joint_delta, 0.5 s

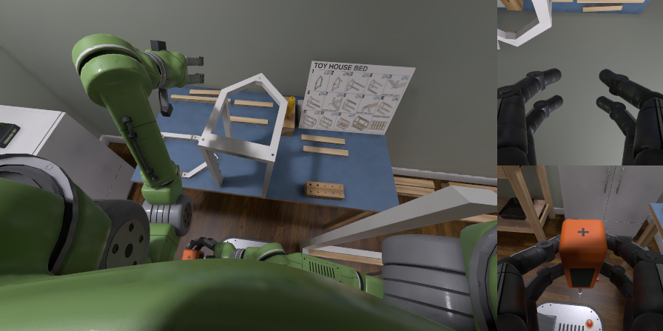R joints -83 -43 17 120 30 -38 75, 80 173 155, -8 89 -45, 99 10 3, 34, tips 19 -22 144, 18 28 147, -18 27 146, -18 -24 144. L joints 6 -24 76 109 56 -135 -42, 505 221 480, 82 0 -58, 0 100 0, 42, tips 19 29 147, 18 -30 146, -18 -29 146, -18 29 146. Torso joints 750. Base. Camera 91 6 816, 44 6 -90, 13 -99 0

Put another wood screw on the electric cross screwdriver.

R495493499505494507503485t500536480i500444463m500446464r500551465 L489496503505494495505501t500500500i500500500m500500500r500500500 B571599501
